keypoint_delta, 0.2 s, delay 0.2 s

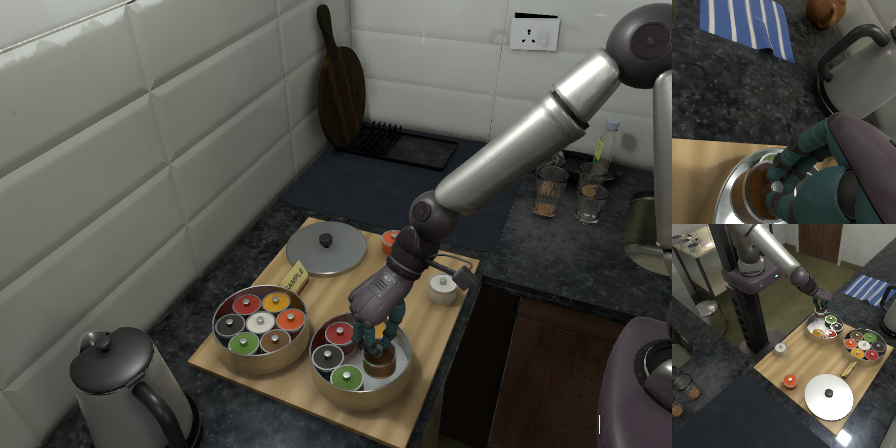R 39 703 586, 0 100 0, -84 0 -54, 4, tips 15 37 124, 24 57 125, 6 55 125, -10 42 56, -22 42 51. Base. Camera 834, -3 61 79, 100 5 0

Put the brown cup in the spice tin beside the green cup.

R504531500495501498503501503t500511496i499493498m500496498r500500500l501499501 B500500500
